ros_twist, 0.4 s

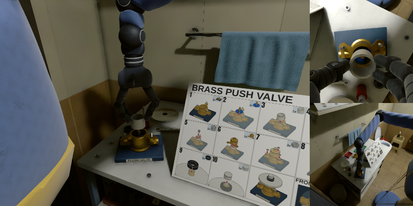R 616 17 947, -1 0 -100, -25 97 0, 42, tips 0 -32 176, 15 32 178, -15 32 178. Camera 69 -281 1276, 84 36 -42, 37 -93 -4

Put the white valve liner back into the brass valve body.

twist: {linear: {x: -0.004, y: 0.000, z: -0.020}, angular: {x: 0.04, y: -0.12, z: -0.02}}
gripper: {position: 0.027}
thumb: {thumb_x: 0.000, thumb_y: 0.000, thumb_z: 0.000}
index: {index_x: 0.000, index_y: 0.000, index_z: 0.000}
middle: {middle_x: 0.000, middle_y: 0.000, middle_z: 0.000}
